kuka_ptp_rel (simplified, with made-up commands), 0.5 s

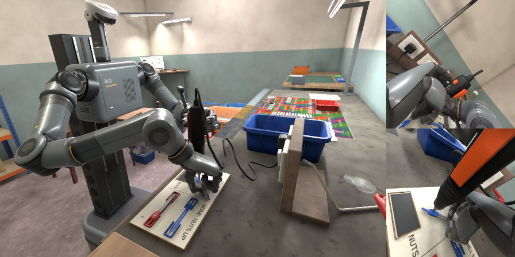R joints 32 51 -21 98 62 -71 -2, 644 -266 13, -1 -1 -100, 84 54 -2, 0, tips 16 34 108, 24 53 109, 6 45 63, -13 39 58. L joints 40 10 -50 89 -24 -21 152, 601 -219 188, 14 -99 6, -99 -14 0, 37, tips 16 -23 123, 26 -77 125, 6 -77 125, -13 -37 59. Torso joints 500. Base. Camera 816 -664 370, -42 83 -37, 90 43 -5

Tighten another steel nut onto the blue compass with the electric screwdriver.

R: GRIP(0.1)
L: PTP_REL {A1 -0.11, A2 -0.04, A3 0.10, A4 -0.13, A5 -0.04, A6 0.20, A7 -0.06}
L: GRIP(22.4)
